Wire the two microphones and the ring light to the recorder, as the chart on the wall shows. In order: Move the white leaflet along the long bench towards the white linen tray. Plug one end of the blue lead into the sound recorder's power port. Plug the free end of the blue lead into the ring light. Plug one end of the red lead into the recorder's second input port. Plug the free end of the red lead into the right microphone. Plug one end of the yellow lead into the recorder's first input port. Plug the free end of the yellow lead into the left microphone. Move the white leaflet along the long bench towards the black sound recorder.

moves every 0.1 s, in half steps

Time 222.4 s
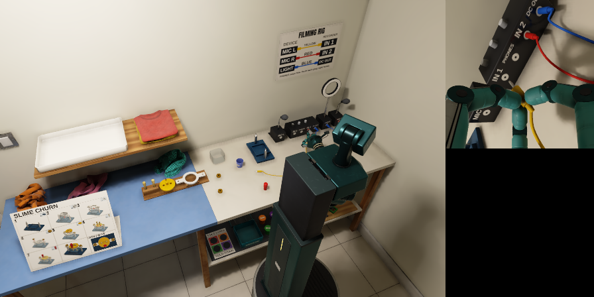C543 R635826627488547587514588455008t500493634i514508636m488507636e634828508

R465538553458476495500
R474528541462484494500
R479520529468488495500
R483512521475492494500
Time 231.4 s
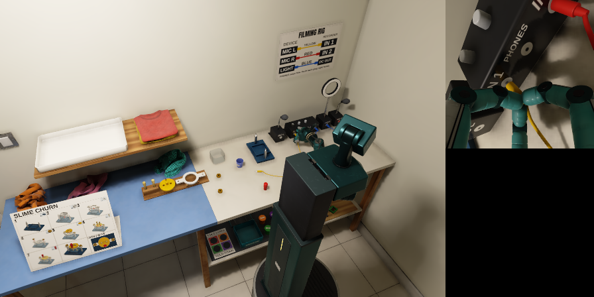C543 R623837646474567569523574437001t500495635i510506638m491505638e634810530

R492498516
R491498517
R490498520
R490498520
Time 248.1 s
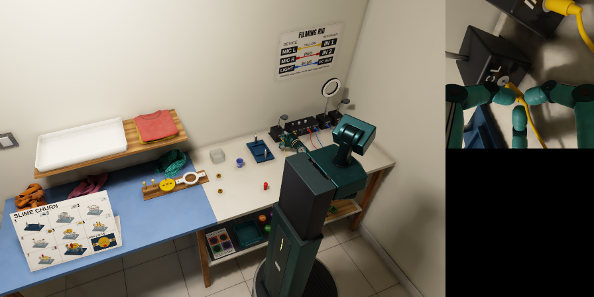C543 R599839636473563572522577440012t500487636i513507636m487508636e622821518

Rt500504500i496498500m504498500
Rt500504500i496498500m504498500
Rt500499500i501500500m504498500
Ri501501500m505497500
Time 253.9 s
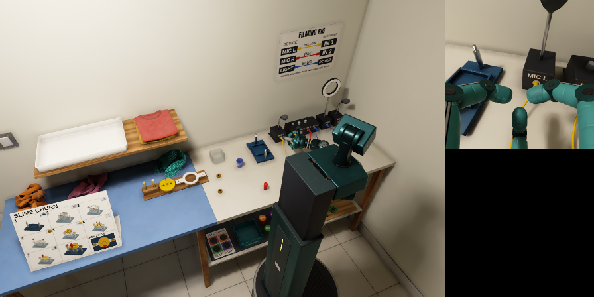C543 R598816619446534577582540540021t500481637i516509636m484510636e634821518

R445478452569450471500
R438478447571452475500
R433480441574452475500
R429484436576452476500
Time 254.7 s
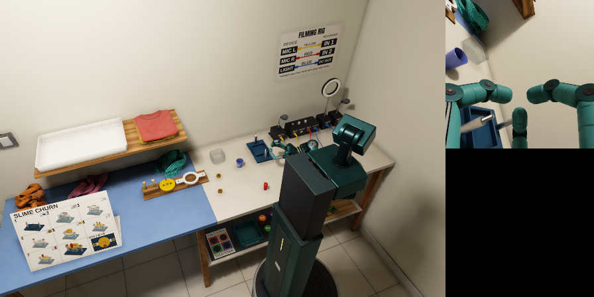C543 R569808592408491537536444575021t500481637i516509636m484510636e627820519

R430498433579456484500
R431500435579456484500
R432504436577456485500
R433508441577458485500
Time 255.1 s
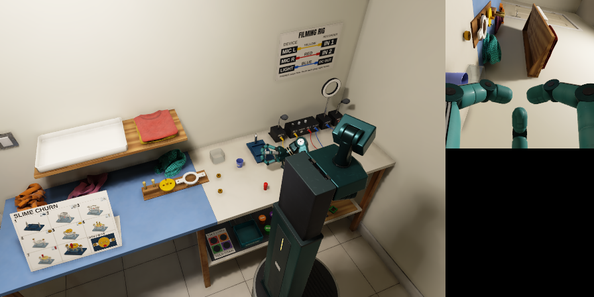C543 R554809576400491498507407536021t500481637i516509636m484510636e619819521

R433510443579456487500
R432510446579456487500
R431510450577456485500
R430510453577454485500
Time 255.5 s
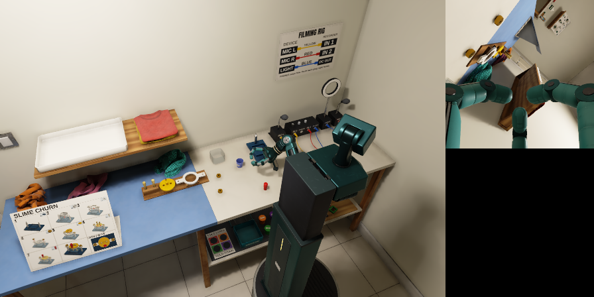C543 R537812562409517462495405469021t500481637i516509636m484510636e609816522

R430510453577454485500
R429510454577454488500
R430508456577454488500
R431506457576454486500
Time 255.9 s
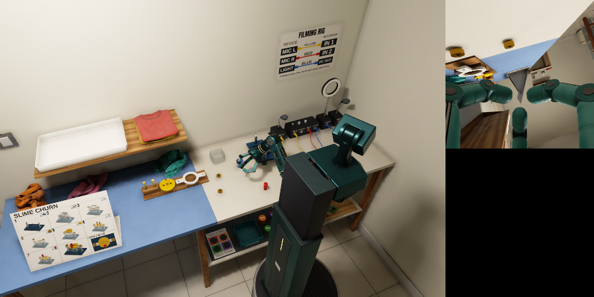C543 R522815551428551453508439421021t500481637i516509636m484510636e595813519

R438506462567460488500
R450506468554468491500
R467502477539476495500
R478500484528484496500
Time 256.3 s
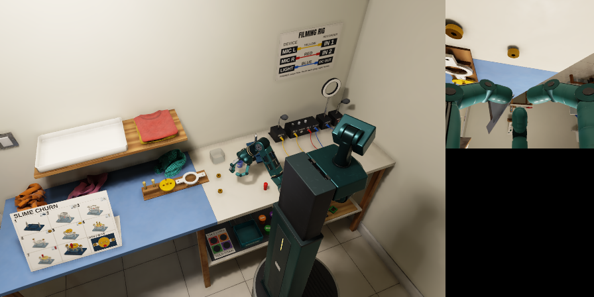C543 R513817546442572461525470408021t500481637i516509636m484510636e584812514

R488502491513492497500
hold
R500500500500500500500
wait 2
R500496500
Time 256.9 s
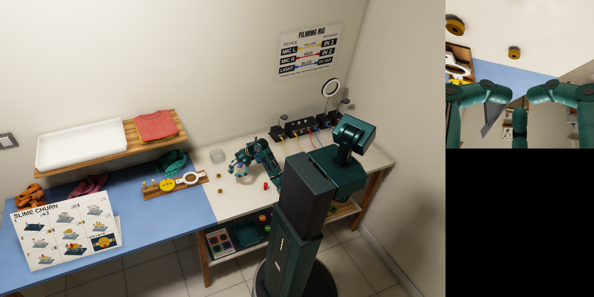C543 R512817545444574463527474407021t500481637i516509636m484510636e583812512

R500488500e502488499
R500478500e502478499
R500470500e502470499
R502462499e500464500
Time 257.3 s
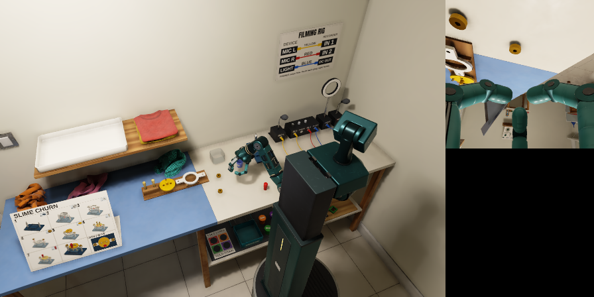C543 R512812545444574463527474407021t500481637i516509636m484510636e583807512

R500452500e498458501
R500450500e497456502
R500456500e498458501
R500460500e502462499
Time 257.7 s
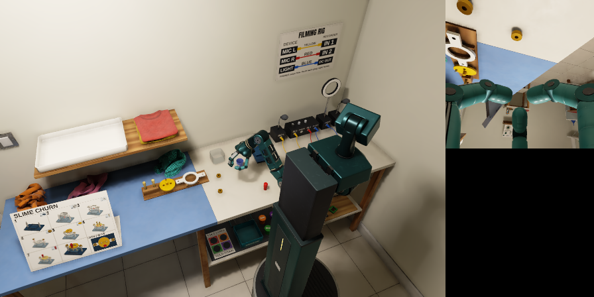C543 R512803545444574463527474407021t500481637i516509636m484510636e582798513

R500462500e502462499
R500460500e502460499
R500458500e502460499
R502460499e502462499
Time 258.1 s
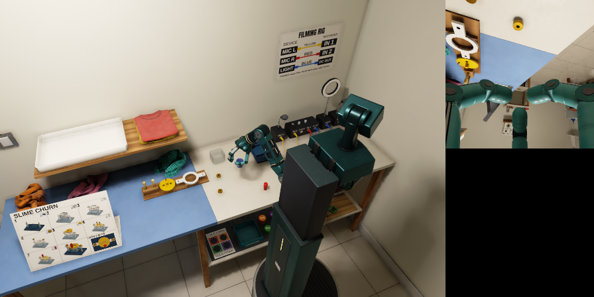C543 R512793545444574463527474407021t500481637i516509636m484510636e582788513

R502460499e500462500
R500460500e500462500
R500460500e500462500
R500464500e502462499
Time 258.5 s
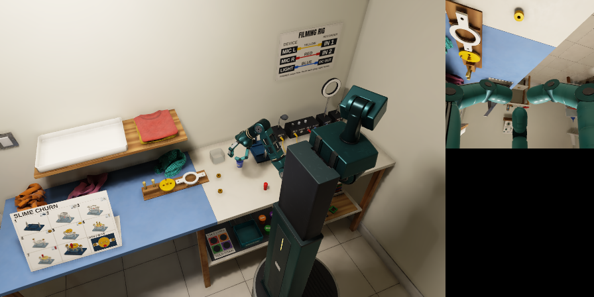C543 R512784545444574463527474407021t500481637i516509636m484510636e582780513

R500460500e502460499
R500458500e500458500
R500460500e502460499
R500458500e500460500
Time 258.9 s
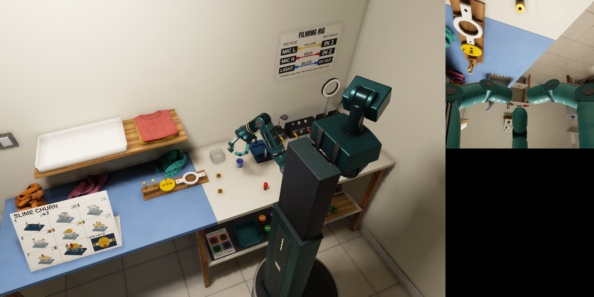C543 R512775545444574463527474407021t500481637i516509636m484510636e582771513

R500460500e500462500
R500462500e502464499
R499464498e502464499
R499464498e502464499
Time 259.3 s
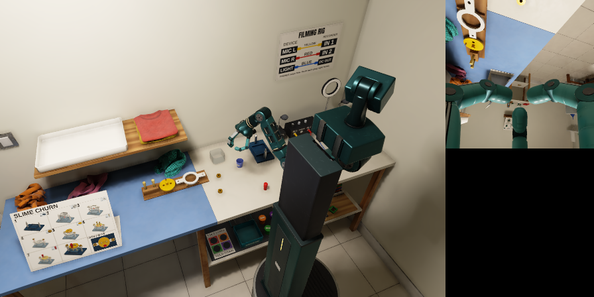C543 R512767545444574463527474407021t500481637i516509636m484510636e582762513

R500464500e502464499
R500460500e502462499
R502460499e502460499
R502464499e503462498
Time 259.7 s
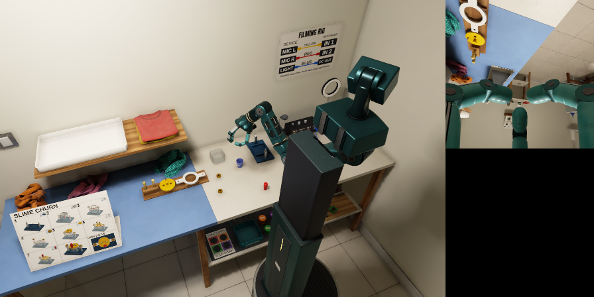C543 R512758545444574463527474407021t500481637i516509636m484510636e582754513

R500474500e505468496
R500484500e503480498
R500492500
hold
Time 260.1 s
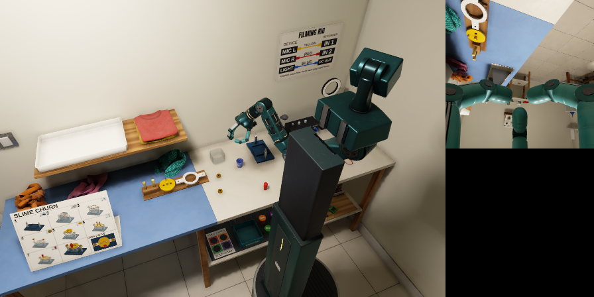C543 R512754545444574463527474407021t500481637i516509636m484510636e583749512

hold
hold
hold
B494500501
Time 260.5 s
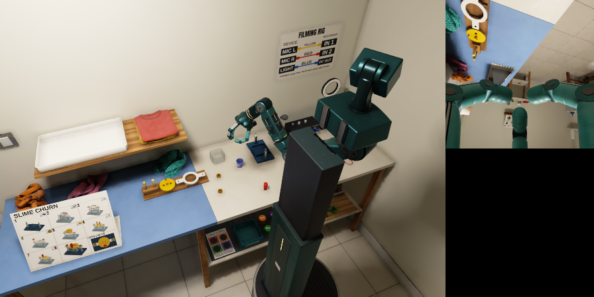C543 R511754545444574463527474407021t500481637i516509636m484510636e583749512

B483500502
B470500504
B458500506
B449500507
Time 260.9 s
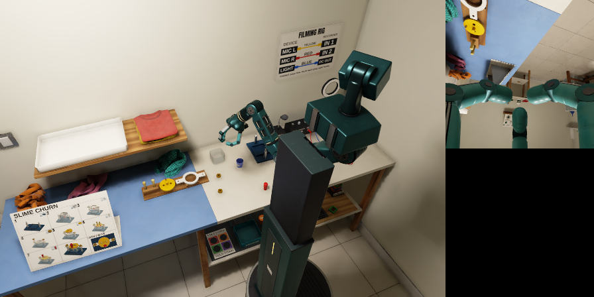C543 R497754538444574462528474408021t500481637i516509636m484510636e571749507

B442500508
B439499509
B438499509
B441500507
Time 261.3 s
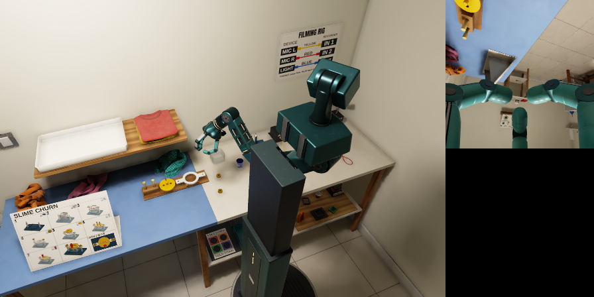C543 R469754524445574461530474408021t500481637i516509636m484510636e545749496

B446500506
B453500507
B463500506
B475500504
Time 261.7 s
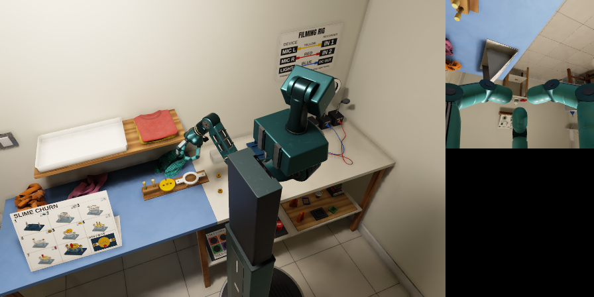C543 R450754514446574460532474409021t500481637i516509636m484510636e525749487

B488500502
B495500500
B493500498
B485500498
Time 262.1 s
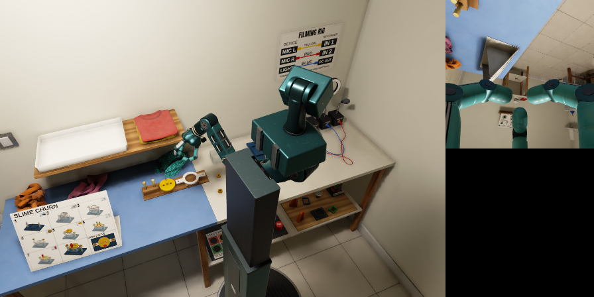C543 R449754514446574460532474409021t500481637i516509636m484510636e521749485

B478500498
B471500498
B464500497
B457500496
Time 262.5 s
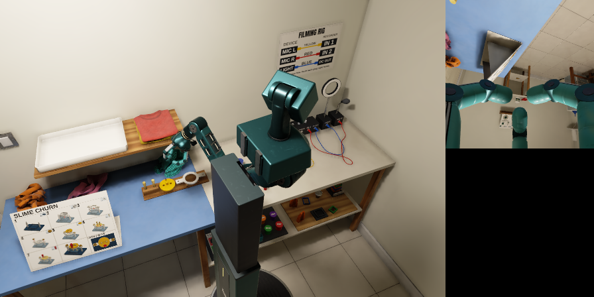C543 R437754509446574460531474409021t500481637i516509636m484510636e510749480

B452500496
B448500496
B442500495
B438500495
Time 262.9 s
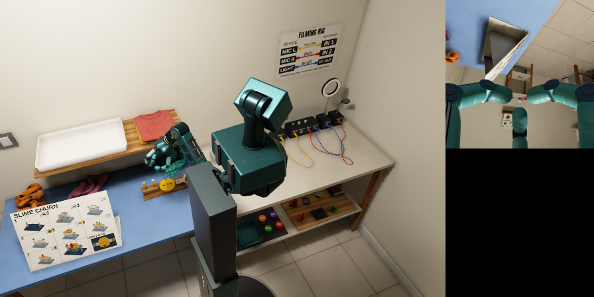C543 R415754499445574461530474408021t500481637i516509636m484510636e490749471

B436500495
B433500494
B430501494
B430501494
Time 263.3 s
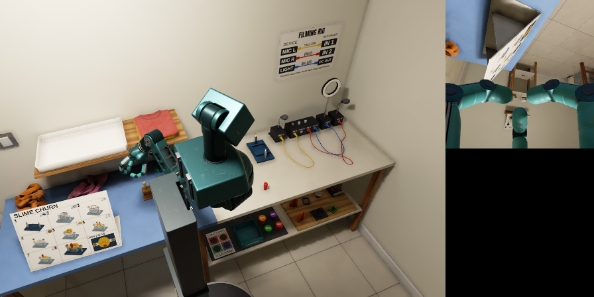C543 R389754489445574462528474408021t500481637i516509636m484510636e464749459

B430500496
B430500496
B430501494
B432501494
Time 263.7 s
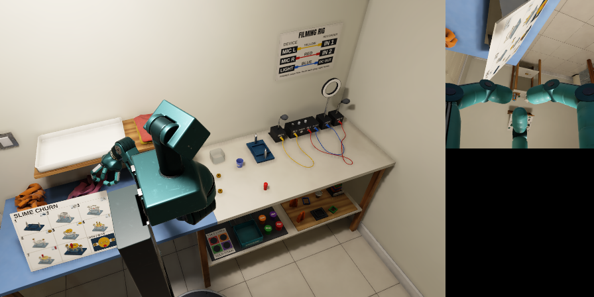C543 R364754480444574463527474407021t500481637i516509636m484510636e436749447

B435500496
B439500497
B443500495
B447500495
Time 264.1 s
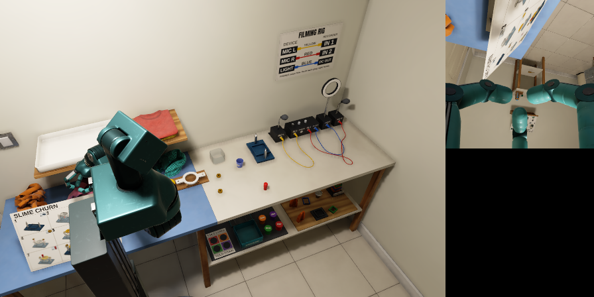C543 R337754470444574463526474407021t500481637i516509636m484510636e411749437

B452500496
B458500496
B464500497
B470500498
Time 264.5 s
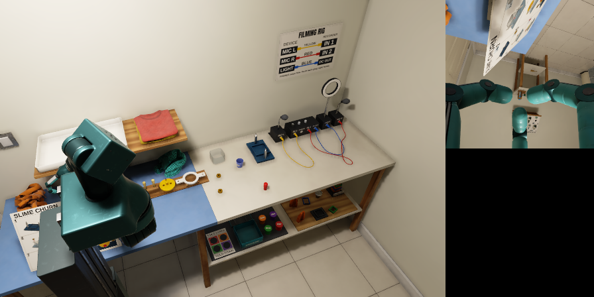C543 R321754464443574464525474407021t500481637i516509636m484510636e394749431

B477500498
B484500498
B492500499
hold
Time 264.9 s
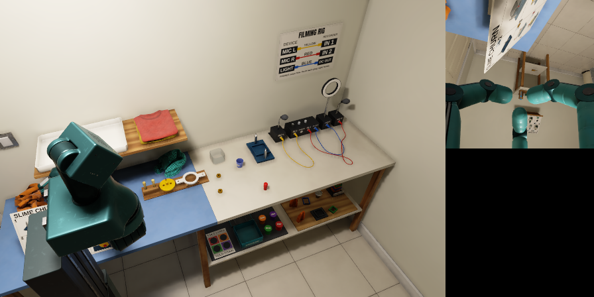C543 R316754462443574464524474407021t500481637i516509636m484510636e387749428

hold
hold
hold
hold
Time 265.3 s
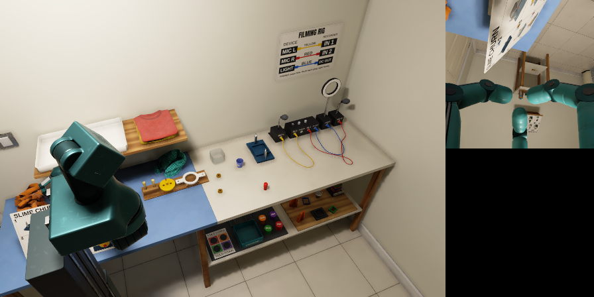C543 R317754463443574464524474407021t500481637i516509636m484510636e387749428

hold
Rt500494506i506503506m495503506
Rt500479514i522513516m479512516
Rt500456518i538522518m463521518
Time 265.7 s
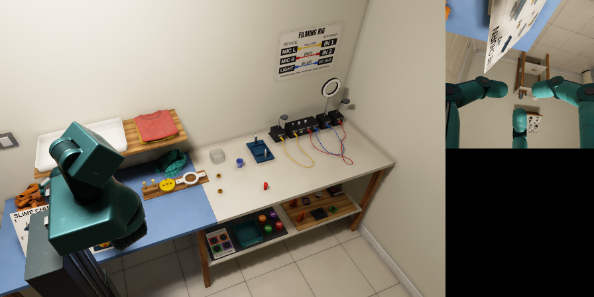C543 R317754462443574464525474407046t500469647i527516647m473516647e387749428

Rt500447511i546527511m454527511
Rt500456502i539522501m461523501
Rt500474497m476514497
hold
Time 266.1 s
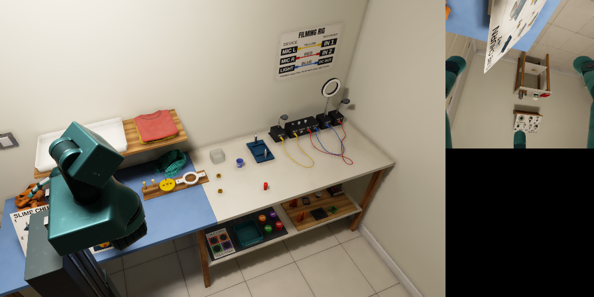C543 R317754462443574464525474407147t500418653i571541653m429541653e387749428

hold
hold
R497500512t500504500i498499500m502499500
R494502525t500514500i493496500m507496500
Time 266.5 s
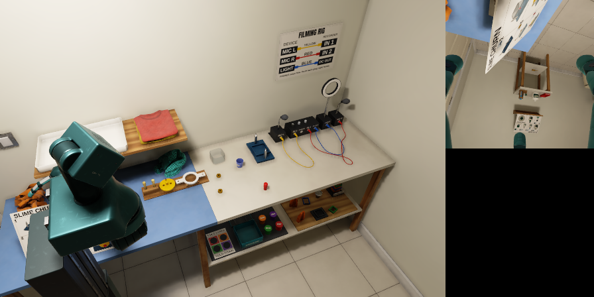C543 R316754464443574464525474407148t500418653i571541652m428541653e387748429

R488504537t500513500i489494500m510494500
R483508546t500510500i490494500m510494500
R478512550t500505500i490494500m510494500
R476518547t500504500i490494500m510494500
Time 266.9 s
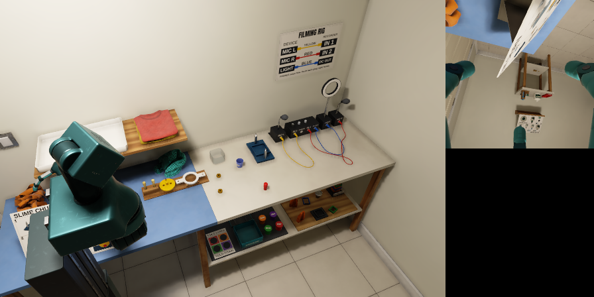C543 R312757474443574463525473407120t500431653i559534653m441534653e385743433

R475524540t500504500i490494500m510494500
R475532533503500500500t500505500i490494500m510494500
R480542523t500507500i490494500m510494500
R487546513t500508500i490494500m510494500
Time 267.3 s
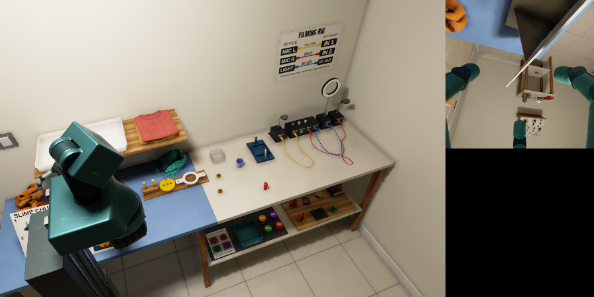C543 R307764481444574464525474407097t500438653i547527653m453527653e384738436

R494540505t500509500i490494500m510494500
R498532501t500509500i490494500m510494500
R500516500t500509500i491495500m510495500
Rt500508500i496497500m505497500
